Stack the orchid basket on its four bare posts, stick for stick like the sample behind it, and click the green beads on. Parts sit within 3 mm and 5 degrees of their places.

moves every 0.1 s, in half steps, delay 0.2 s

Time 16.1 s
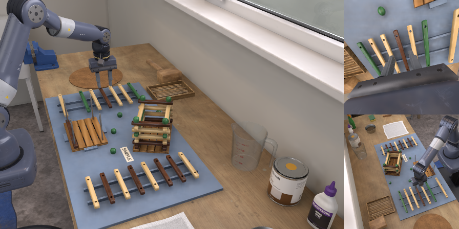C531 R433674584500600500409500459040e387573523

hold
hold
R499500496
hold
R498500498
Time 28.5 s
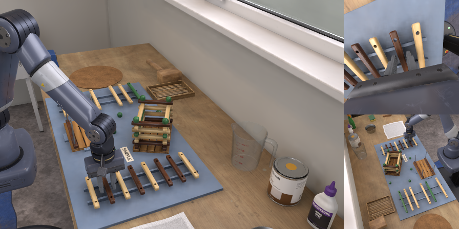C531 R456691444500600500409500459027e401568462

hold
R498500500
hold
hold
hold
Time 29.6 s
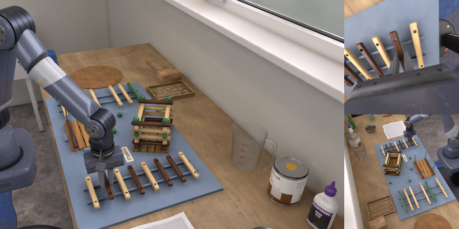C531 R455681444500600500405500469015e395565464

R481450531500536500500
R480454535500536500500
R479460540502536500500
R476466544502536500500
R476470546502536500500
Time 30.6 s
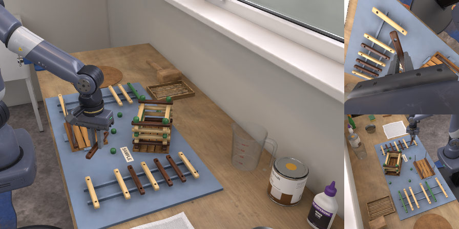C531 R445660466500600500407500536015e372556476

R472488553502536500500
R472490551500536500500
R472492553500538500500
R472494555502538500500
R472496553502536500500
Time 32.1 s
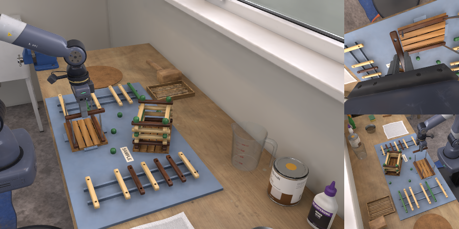C531 R429657501500600500460500591015e358554479

hold
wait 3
R495502505
R493502513
R493504513
R495506511
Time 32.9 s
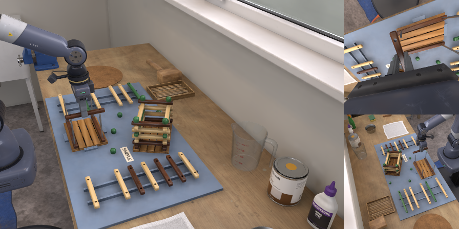C531 R428658502500600500459500591015e358554479

R497510505
R498514502
R498516498
R497520497
R497530497
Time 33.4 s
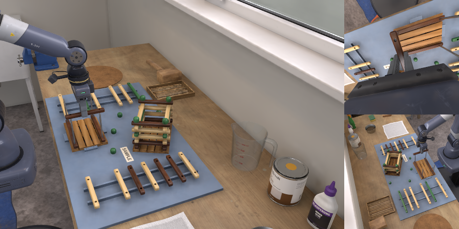C531 R428660505500600500459500591015e360554480

R498540500
R500558500
R498572500
R498572498
R498564498
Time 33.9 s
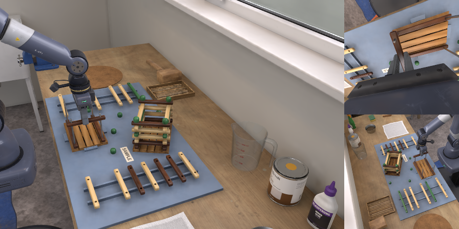C531 R428671505500600500459500591015e369555484

R498550498
R498540500
R498526500
R498518500
hold
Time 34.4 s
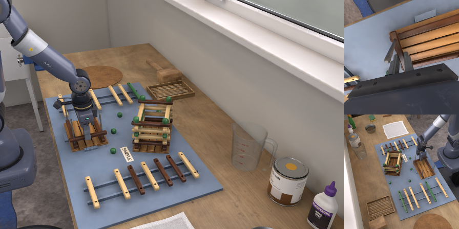C531 R428686504500600500459500591015e380558488

hold
R498502498500500500512
hold
hold
hold
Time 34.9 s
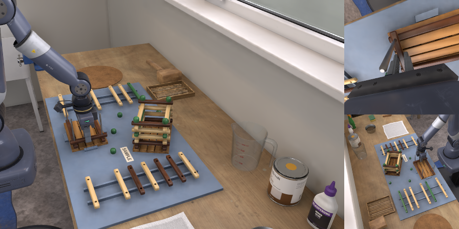C531 R428687504500600500459500591027e381558488

hold
hold
R498486500500500500507
R498472498500498500513
R506456489500490498500
R517450479500480500500
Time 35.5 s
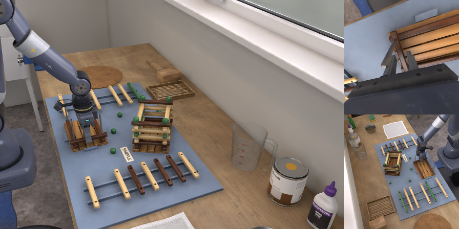C531 R428683504500600500458500591040e378557487

R527462469500472500500
R535482461500466500500
R540492456500464500500
R540494456500462500500
R540496458498462500500
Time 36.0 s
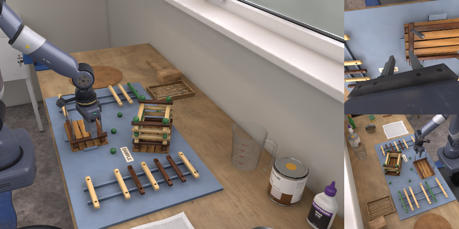C531 R436676496500600500436500577040e376557483

R538496457498464500500
R540496456500462498500
R540498458500462498500
R540498458498462500500
R540498456498462500500
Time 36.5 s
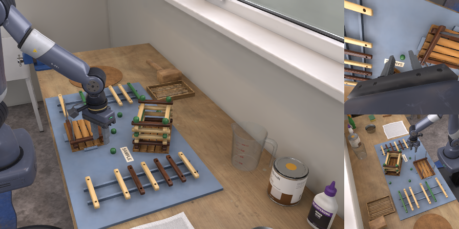C531 R447675484500600501413500550040e382558480

R538498457500464500500
R538498457500464500500
R540500458498462498500
R540500458498462498500
R538500457500464500500
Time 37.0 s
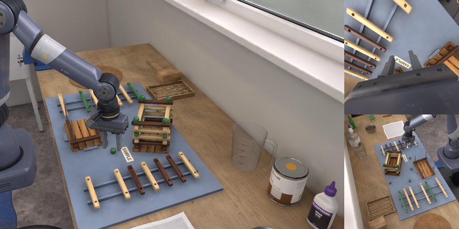C531 R459674472500600500401500513040e391562476

R540500458500464500500
R540500458498462500500
R538500457498462500500
R535502461500466500500
R535504463500468498500
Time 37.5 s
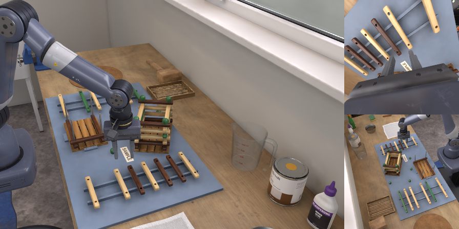C531 R471674460499600500402499478040e399566472

R530504468500474498500
R522504472500480500500
R514508483498488500500
R506512489498494500500
R503508497
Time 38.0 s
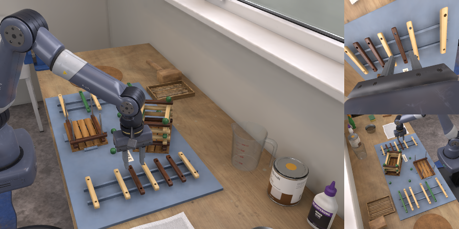C531 R477675453499600500408500460040e406571468

hold
hold
R496500499
hold
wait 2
R498512500
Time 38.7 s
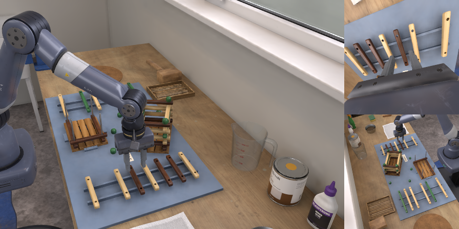C531 R478676453500600500409500460040e406571468

R496526499
R496542499
R496550499
R498548500
R498540500500500498487
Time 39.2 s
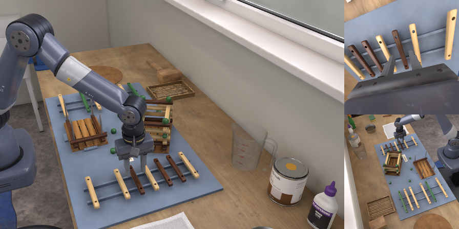C531 R477686453499600500408499460040e410574467

R498528500
R498516500
R498508500
hold
hold
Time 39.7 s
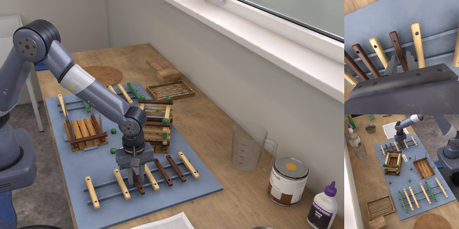C531 R478691453500600500408500460027e413576466

R496500499500500500473
hold
hold
hold
hold
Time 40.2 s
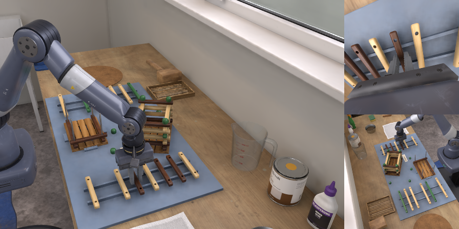C531 R477691453500600500408500460015e413576466

hold
R498486500
R498468500500502500500
R492444507500512500500
R484428515500522500500
R473422531500530500500
R462430545502536500500
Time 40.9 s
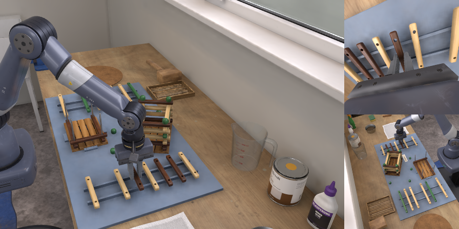C531 R476680454500600500405500468015e406571468

R455440558502536500500
R449450563502536500500
R447460566500536502500
R442464569500538502500
R441470571502538500500
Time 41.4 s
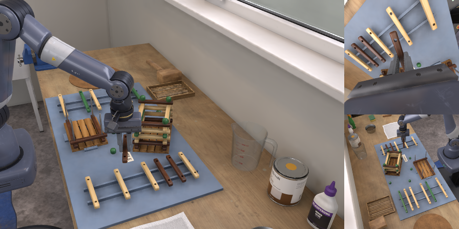C531 R466665468500600500400500498015e390561476

R440476571502538500500
R439482573502536500500
R441484573502536500500
R441488573502536500500
R439492575502538500500
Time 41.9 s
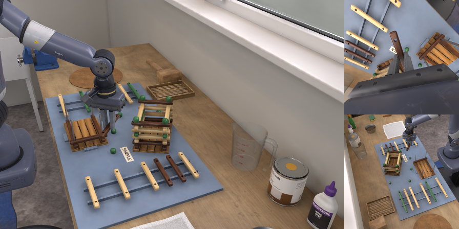C531 R451658488500600500405500532015e374556481

R441498573502538500500
R441500575502538500500
R438500577502538502500
R439500575502536500500
R439502575502536500500
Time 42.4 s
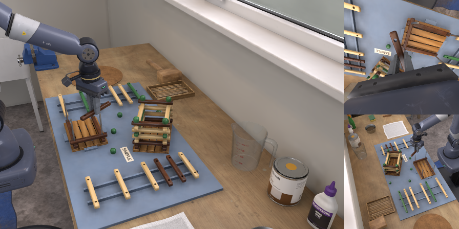C531 R435656508501600500422501563015e363554482

R441502573502536500500
R444504570502536502500
R449504563502532500500
R458504552502526500500
R467504540502520500500
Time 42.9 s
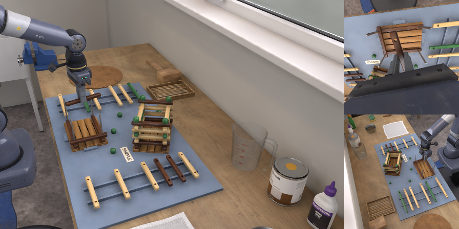C531 R418657530500600499450501587015e360554483

R478504528502512500500
R484504519500506500500
hold
hold
R498500498502500500500
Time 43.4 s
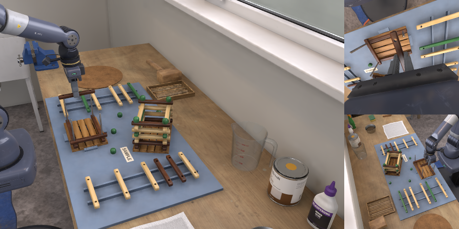C531 R413658537500600500459501591015e360554485

hold
hold
hold
hold
R496502507
R495504515
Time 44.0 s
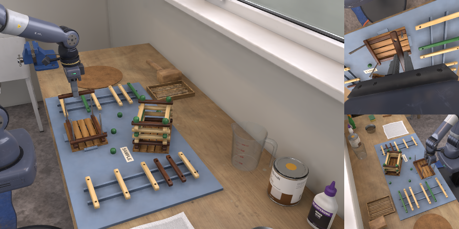C531 R413658537500600500459500591015e360554484

R494504517
R493506513
R494510507
R498514502
R498516498
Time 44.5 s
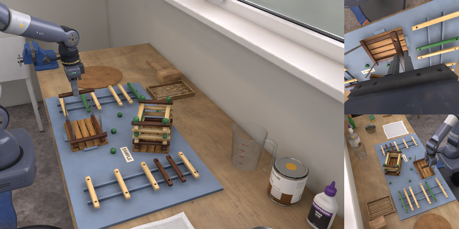C531 R412659541500600500459500591015e362555487

R498518498
R498528498
R498542498
R498558498
R498570500
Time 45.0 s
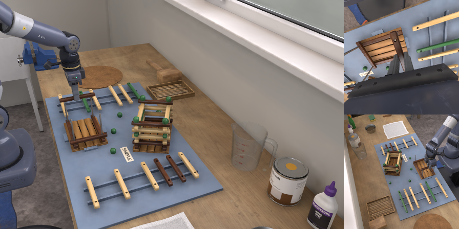C531 R412666541500600500459500591015e365555490

R498570500
R498564498
R498552498
R498540500
R498528500
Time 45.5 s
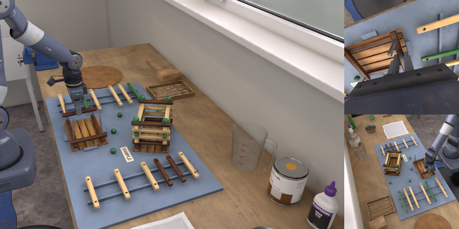C531 R412683541500600500459500591015e374559500

R498516498
hold
R498502498
hold
hold
R498502498500500500512
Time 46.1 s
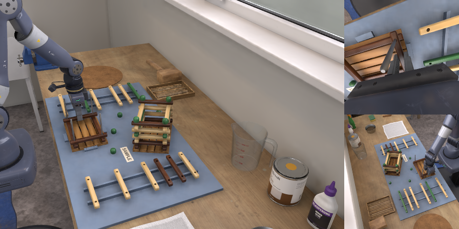C531 R412687541500600500459500591015e376560503

hold
hold
hold
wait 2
R498486500500500500507
R498472500500498500513
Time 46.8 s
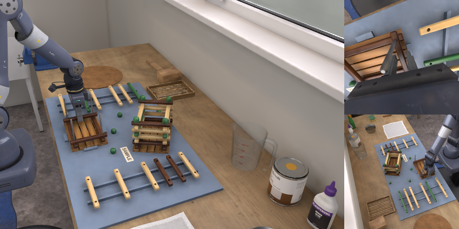C531 R412687541500600500459500591027e376560503

R493458503500490498500
R490452506500480500500
R485464513500470500500
R482480519500464500500
R477490520500462500500
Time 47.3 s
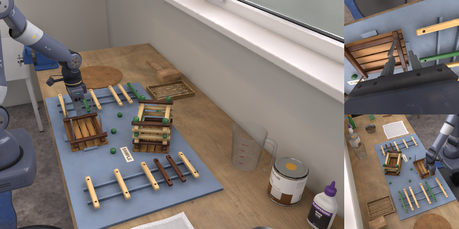C531 R411678542500600500450500587040e370557497

R479494520500464500500
R479496520500464500500
R477496522500462500500
R477496522500462500500
R479496522500464500500
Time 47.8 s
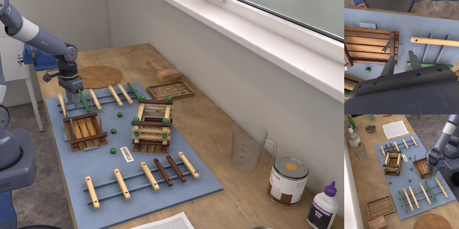C531 R405675548500600500423500564040e368557498

R479498520500464500500
R477498520500464500500
R477498522500464500500
R477498522502464500500
R479500520502462500500
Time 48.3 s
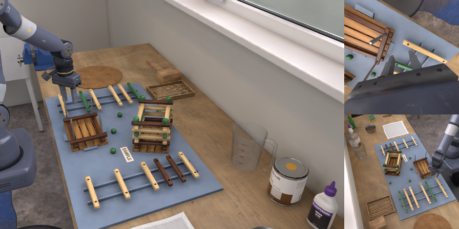C531 R399674555500600500405500531040e366558501

R479500520500462500500
R477500520500464500500
R477500522500464500500
R479500520500464500500
R479500520500464500500
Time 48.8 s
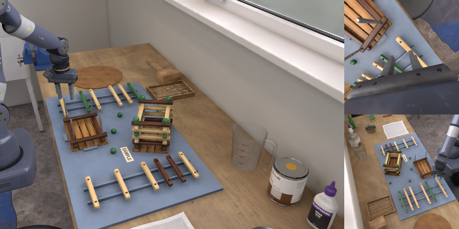C531 R394674562500600500400500496040e365558504

R479500520500466500500
R480502518500468500500
R482504517502474500500
R482506515502480500500
R488510510500488500500
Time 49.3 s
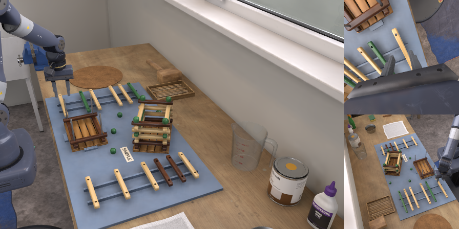C531 R389674567500600500406500466040e365559507

R493512505500492500500
hold
hold
hold
hold
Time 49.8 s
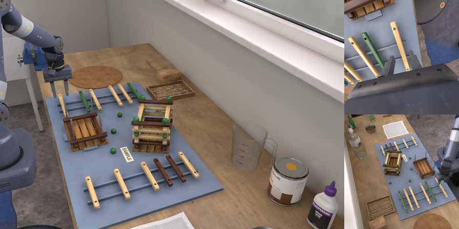C531 R387676569500600500409500459040e365560509

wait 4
R499500496
hold
hold
hold
R498512500
R498526500
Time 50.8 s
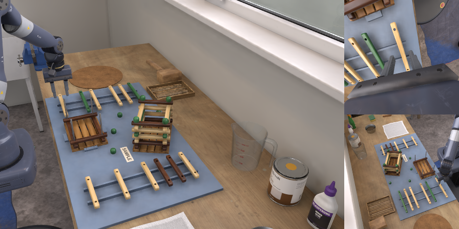C531 R387676569500600500409500459040e365560509

R498542498
R500552498
R500550498
R498540500500500500487
R498528500
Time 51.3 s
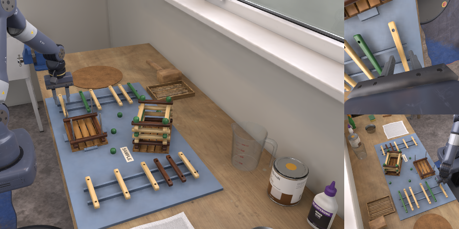C531 R388687569500600500409499459040e367563516

R498516498
R498506498
hold
hold
R498500498500500498473
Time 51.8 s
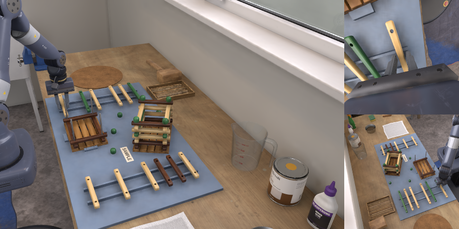C531 R387691569500600500409499459027e368565519

hold
hold
hold
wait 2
R498488498
R498472498
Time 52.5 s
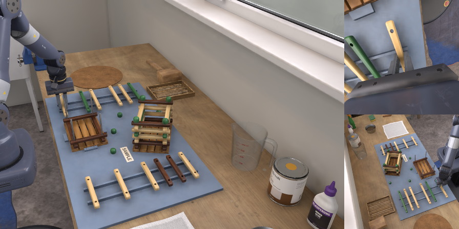C531 R387691569500600500409500459015e368565519

R499446496
R502424492
R506410483
R510406473
R514410462
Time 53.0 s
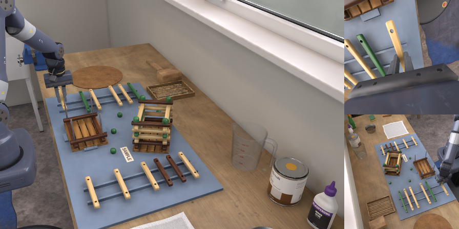C531 R388675567500600500409500459015e364559507

R521418449
R531438433
R538458418
R542480411
R542498409
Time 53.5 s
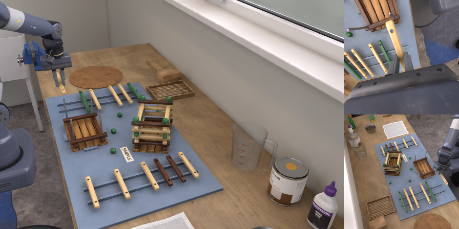C531 R396655552500600500409500459015e358554486

R545506407
R545506407
R542508413
R535510422
R528510437
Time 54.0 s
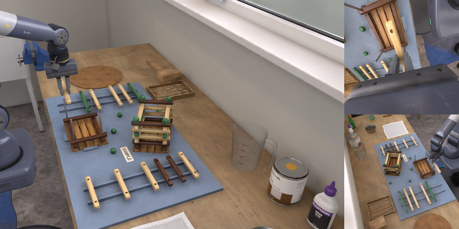C531 R407655528500600501409500459015e352554476

R523510452
R515510467
R509510479
R502508490
hold
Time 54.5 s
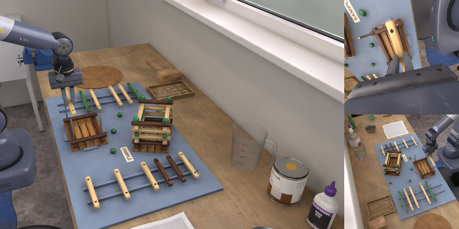C531 R413657517500600500409500459015e351554476

hold
hold
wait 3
R493502496
R485502493
R483504492
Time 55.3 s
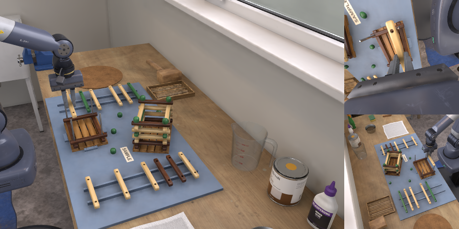C531 R412658516500600500409500459015e351554476

R487506493
R493508496
R497510497
R498514498
R498520498
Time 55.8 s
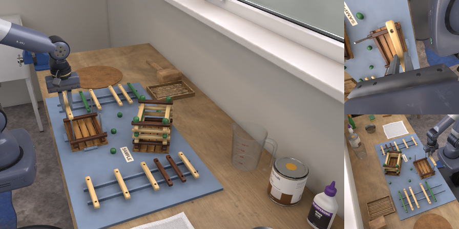C531 R410660515500600500409500459015e349554475

R498528500
R498536500
R498550500
R498562498
R498562498
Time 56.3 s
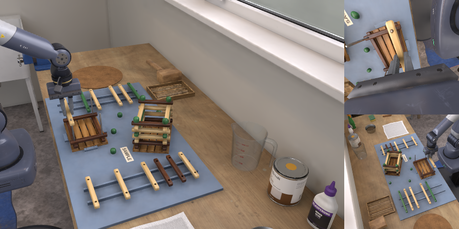C531 R410670515500600500409500459015e355554479

R498556498
R498544500
R498534500
R498522500
R498514498
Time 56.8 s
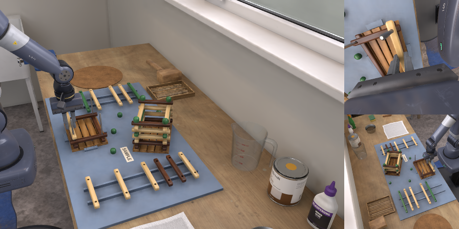C531 R410683515500600500409500459015e366555486

hold
hold
hold
R498502500500500500512
hold
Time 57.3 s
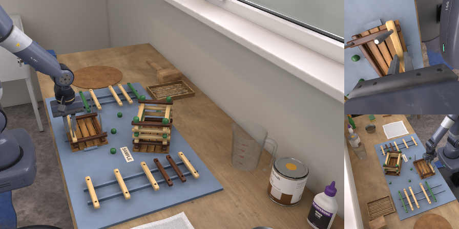C531 R410684515500600500409500459015e368555487

hold
hold
R498500498
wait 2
R498488500500500500507
R498470500500500500513
R499446506
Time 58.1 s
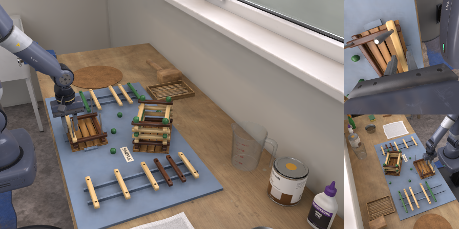C531 R410684515500600500409500459027e367555487

R500428518
R504422540
R508426559
R508438575
R510450586
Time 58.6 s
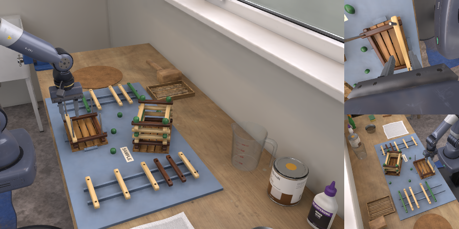C531 R411667521500600500409500459040e357554481

R511462592
R512472597
R511482601
R511492599
R511504599
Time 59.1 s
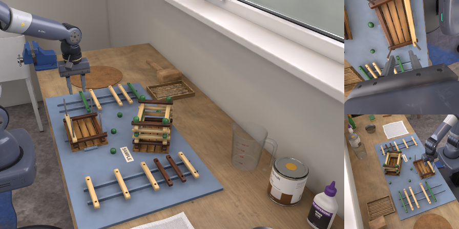C531 R415655546500600499409500459040e365555491

R512516597
R512532595
R510546584
R508558567
R506564548
